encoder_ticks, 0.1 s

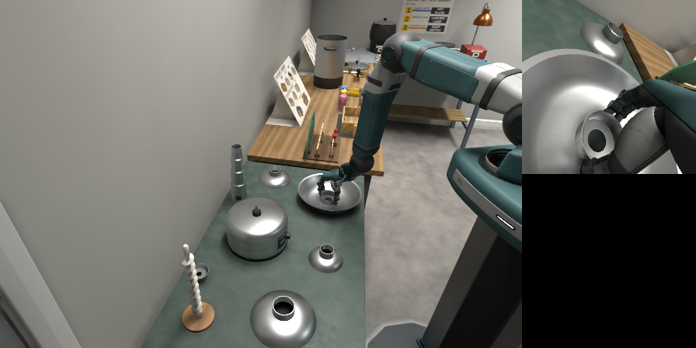R joints 68 75 102 -33 0, 265 -470 21, 0 0 -100, 37 -93 0, 61, tips 16 8 124, 24 84 125, 6 84 125. Torso joints 763. Base. Camera 653 494 785, -11 -83 -55, -99 14 -1
2823,2896,3204,1671,2047,61,16,8,124,24,84,125,6,84,125,763,0,0,2048

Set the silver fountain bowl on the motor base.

2823,2888,3211,1671,2047,46,17,39,119,23,70,124,6,68,122,763,0,0,2048
